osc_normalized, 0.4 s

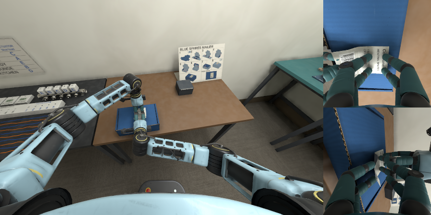R 466 129 931, 85 20 -49, 51 -1 86, 23, tips 19 -11 129, 19 28 130, -19 28 130, -19 -9 128. L 543 141 920, -1 -1 -100, 99 17 -1, 21, tips 19 19 132, 19 -18 132, -19 -20 133, -19 18 133. Base. Head 0 52. Camera 128 1 1473, 62 0 -79, 0 -100 0

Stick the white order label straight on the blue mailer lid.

[-0.008, -0.004, 0.008, 0.034, 0.005, -0.014, 0.57, 0.000, 0.000, 0.000, 0.000, 0.000, 0.000, 0.000, 0.000, 0.000, 0.000, 0.000, 0.000, -0.006, -0.001, -0.052, 0.000, 0.000, 0.000, 0.74, 0.000, -0.015, -0.006, 0.000, 0.017, -0.003, 0.000, 0.022, -0.009, 0.000, -0.021, -0.007, 0.000, 0.000, 0.000, 0.000, 0.000]
